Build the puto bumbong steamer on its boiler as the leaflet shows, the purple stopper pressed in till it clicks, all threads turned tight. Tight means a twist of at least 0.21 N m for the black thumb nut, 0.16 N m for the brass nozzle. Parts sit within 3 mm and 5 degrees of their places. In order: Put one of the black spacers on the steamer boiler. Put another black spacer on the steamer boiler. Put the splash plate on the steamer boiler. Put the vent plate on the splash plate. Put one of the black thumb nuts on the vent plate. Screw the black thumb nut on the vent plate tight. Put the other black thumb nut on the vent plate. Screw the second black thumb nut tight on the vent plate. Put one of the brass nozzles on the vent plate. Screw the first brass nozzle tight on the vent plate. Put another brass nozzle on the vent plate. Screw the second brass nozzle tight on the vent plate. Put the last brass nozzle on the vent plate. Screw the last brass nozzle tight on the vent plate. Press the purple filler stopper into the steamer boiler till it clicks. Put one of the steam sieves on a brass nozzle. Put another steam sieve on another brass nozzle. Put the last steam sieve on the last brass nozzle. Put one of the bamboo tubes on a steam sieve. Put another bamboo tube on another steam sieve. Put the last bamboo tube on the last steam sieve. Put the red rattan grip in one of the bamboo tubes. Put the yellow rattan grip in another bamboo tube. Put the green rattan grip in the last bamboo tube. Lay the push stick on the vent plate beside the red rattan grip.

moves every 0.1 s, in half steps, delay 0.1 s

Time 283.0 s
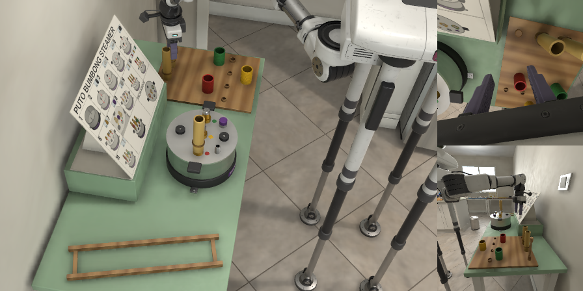C551 R476817612501600500475501597051e560772645

R475530584501496502500
R480530567
R487530539500498500500
R495526518
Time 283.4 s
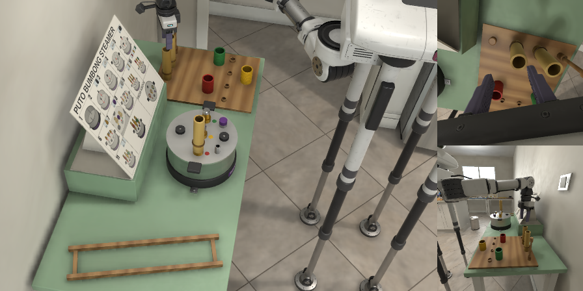C551 R472824629500600499472501596051e560775646

R500516504
R500506500
hold
hold
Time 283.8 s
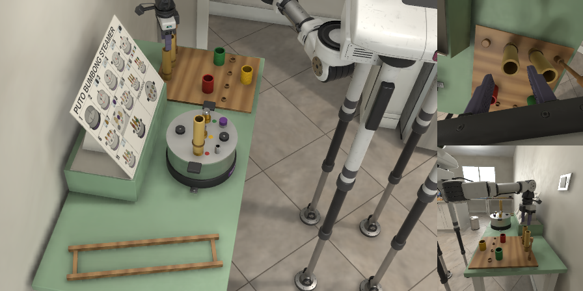C551 R471827630500600499472501596051e560776646

hold
R500524500501500502500
R500550500
R500566500
R502566499
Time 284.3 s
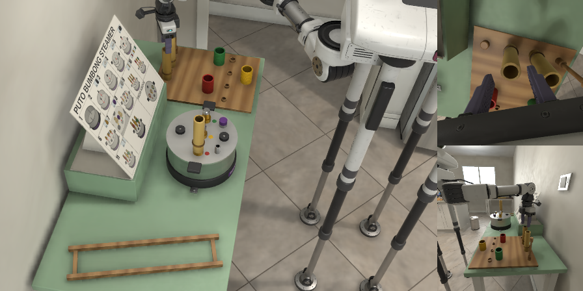C551 R471834630500600500472500596051e561781647

R502554499
R500536500
R500518500
hold
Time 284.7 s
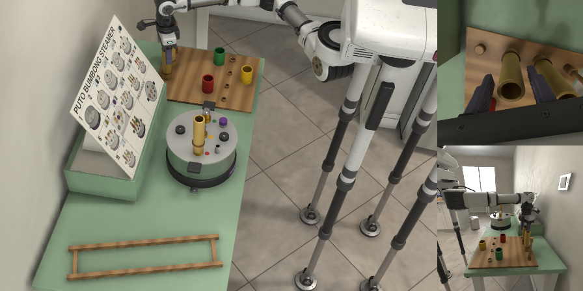C551 R472844630500600500472500596051e561785647

hold
R500500500500500500460
R498500501500500500460
R500500500500500500460
hold
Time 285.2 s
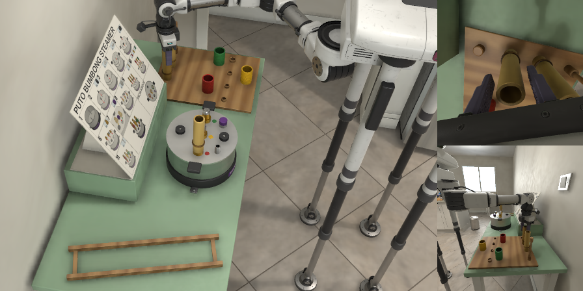C551 R471844630500600500472500596049e561785647

R500500500500500500460
R498500501500500500466
hold
hold
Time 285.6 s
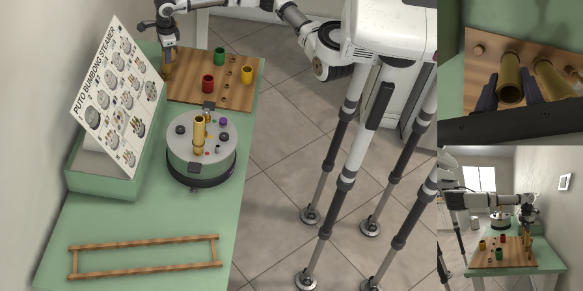C551 R471844630500600500472500596032e561785647

R500474500
R501448497e497480499
R506430484e504472500
R513426467e502464499
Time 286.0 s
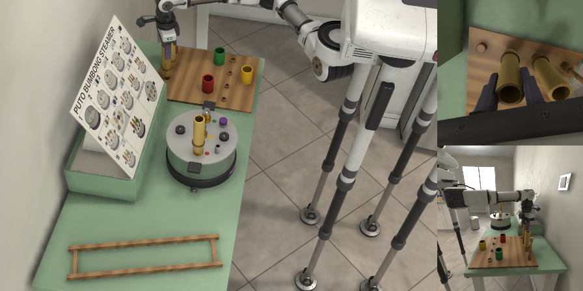C551 R472835628499600500472500596032e561781647

R519424447e504460498
R525428431e498466496
R529434420e497466495
R532438417e494466492
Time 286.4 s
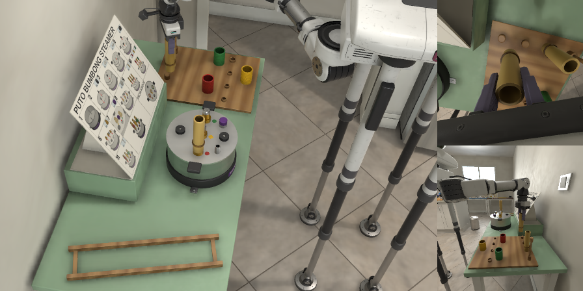C551 R477820614499600500472500596032e562773646

R532446412
R534454407
R535462404
R536468402
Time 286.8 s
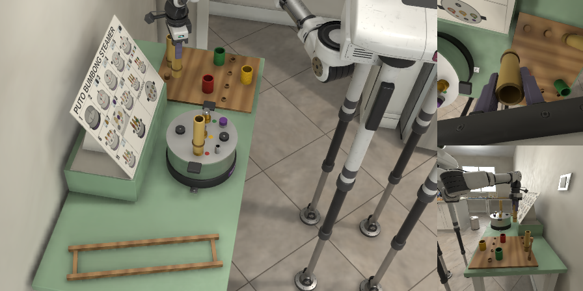C551 R484809595499600500472500596032e559767644

R535472400
R536472402
R536472402
R536472402
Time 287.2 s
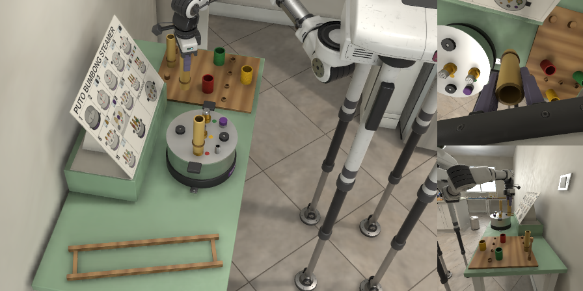C551 R492803573499600500472500596032e553761638

R538472401
R537474399
R535476400
R535478404e456478448
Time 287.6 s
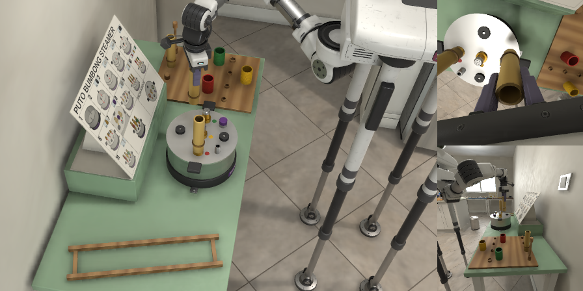C551 R499798551499600500472500596032e545754629

R532486417e462482452
R524496434
R515512457
R506520480
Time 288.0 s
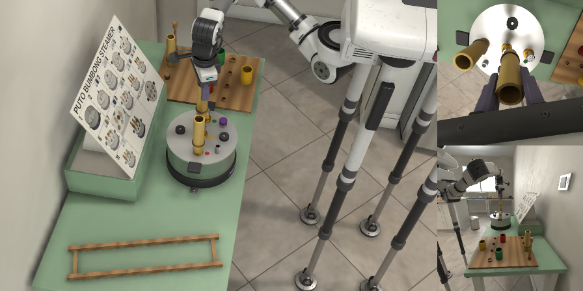C551 R505797537500600500472500596032e538751620

R502516495
hold
R500500500
hold
hold
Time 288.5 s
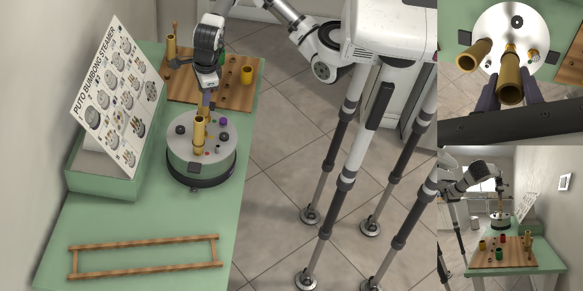C551 R505799536500600499472500596032e538751620

R505508502498500505500
R511516504497500512500
R511522506498500514500
R511522504496500511500
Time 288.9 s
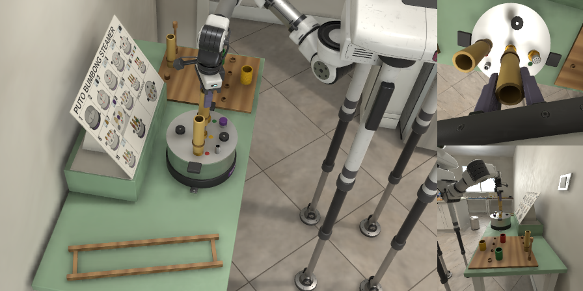C551 R507802536492600498472500596032e540752623

R508522503
R503520501499500503500
R500516500
R497512499
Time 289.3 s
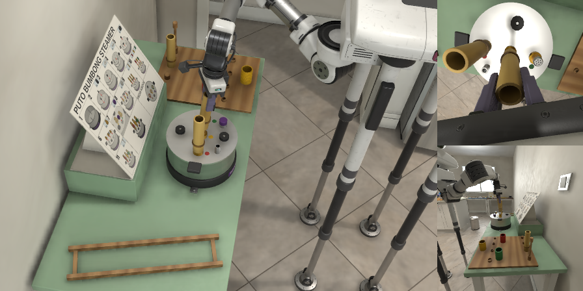C551 R508806537490599497472500596032e541754625

R497508499
R496504500
R495504498501500497500
R495506498502500495500
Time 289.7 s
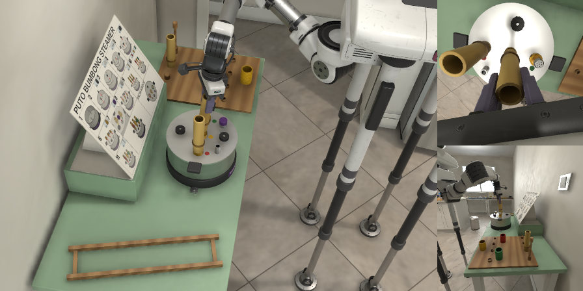C551 R507807537491600497472500596032e540754624

R495508498502500495500
R496506500501500493500
R497502499
hold
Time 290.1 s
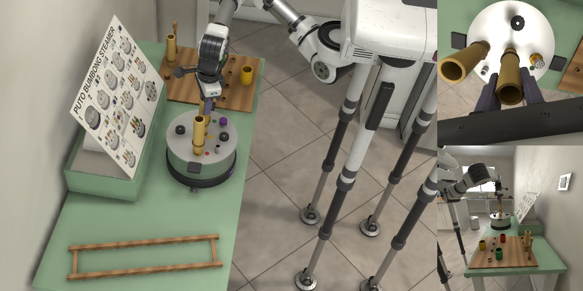C551 R506809536495600498472500596032e538755623

hold
hold
R497510499503500496500
R496520500504500494500
R496520500501500493500
